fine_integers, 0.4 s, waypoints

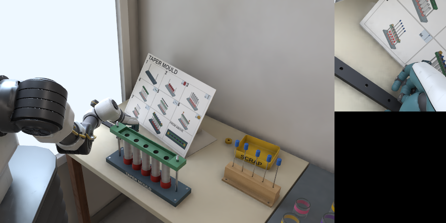R 608 -261 783, -1 0 -100, 79 -62 -1, 20, tips 16 22 106, 17 72 108, 6 44 75, -10 41 66, -21 39 59. Base. Camera -586 -458 1729, 83 2 -56, 3 -100 1
60787,-26100,78321,-28221,-13733,115,2046,1629,2220,10606,1681,7165,10762,607,4367,7474,-1030,4069,6570,-2091,3933,5939,0,0,0

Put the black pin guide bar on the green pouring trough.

60785,-26119,77290,-28228,-13723,93,2061,1634,2198,10606,1681,7137,10774,582,4364,7423,-1043,4060,6537,-2103,3961,5867,-11,-7,1
